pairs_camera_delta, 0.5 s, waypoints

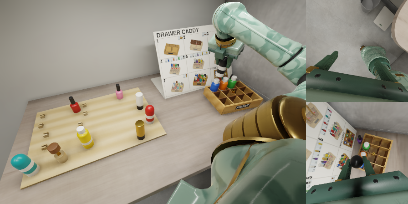R 295 -162 599, 35 41 84, 72 47 -52, 33. L -398 329 64, -1 75 67, 75 -44 50, 110. Base. Head -52 42. Camera 1284, 0 -74 -67

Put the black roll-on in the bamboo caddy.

R: position x=+121 y=-9 z=+22 rotation rx=+0.3 ry=+11.9 rz=+10.2 grip=-10 | L: position x=+0 y=+0 z=+0 | base forward=+0 left=+0 turn_left=+0.0
